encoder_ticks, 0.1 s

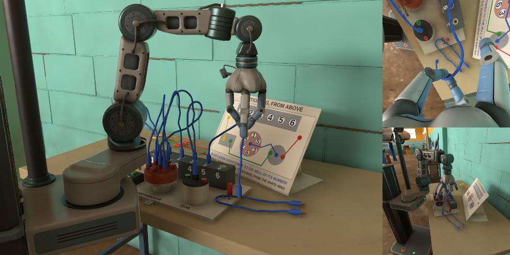R joints -40 66 4 97 0 79 9, 493 -41 252, -1 0 -100, 82 -58 -1, 0, tips 0 -6 158, 102 0 154, 0 8 157, -102 0 154. Torso joints 575. Base. Camera -77 -905 529, 41 87 -27, 90 -43 -2
1596,2793,2091,3157,2048,2950,2155,0,0,-6,158,102,0,154,0,8,157,-102,0,154,575,0,0,2048

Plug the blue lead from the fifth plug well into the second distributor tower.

1589,2801,2092,3195,2049,2911,2112,0,0,1,154,102,0,154,0,0,153,-102,0,154,575,0,0,2048
